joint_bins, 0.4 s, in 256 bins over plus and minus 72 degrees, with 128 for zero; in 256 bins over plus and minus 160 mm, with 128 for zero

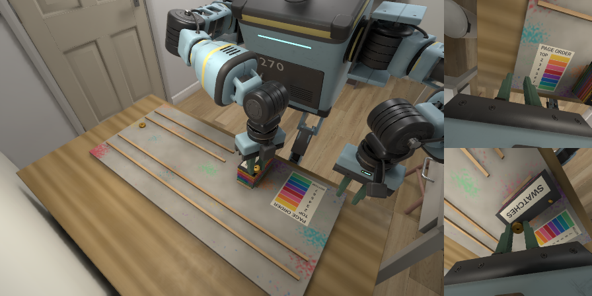R joints 126 -7 -102 75 -78 80 19, 472 111 86, 0 0 -100, -87 49 0, 23. L joints 118 69 -88 120 91 -91 50, 431 332 103, 1 -1 -100, -2 -100 1, 24. Torso joints 391. Base. Camera 833 277 561, -55 -43 -72, -60 80 -2

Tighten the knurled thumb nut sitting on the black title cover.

132 127 122 128 134 123 218 39 127 128 128 128 128 129 128 56 130 128 128 128
